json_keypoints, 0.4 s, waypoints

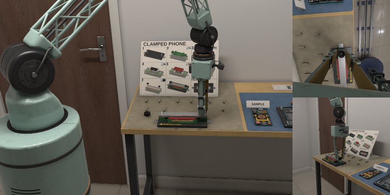R 501 -546 73, 0 0 -100, -98 21 0, 38. Base. Camera -931 -530 801, 89 15 -42, 14 -99 -6
{"arm": {"points": [501.0, -546.0, 193.1, 529.5, -551.8, 73.1, 472.7, -539.8, 73.0]}, "base": [0.0, 0.0, 0.000]}

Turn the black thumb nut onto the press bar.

{"arm": {"points": [501.0, -546.3, 193.1, 520.0, -538.2, 73.1, 481.9, -553.9, 73.1]}, "base": [0.1, -0.1, 0.000]}
